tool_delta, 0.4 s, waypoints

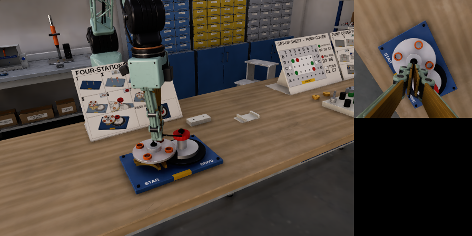R -83 366 673, 0 100 0, 18 0 98, 4. Camera 494, -3 43 90, 100 6 0

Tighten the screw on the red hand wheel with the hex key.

R499500490500500501496
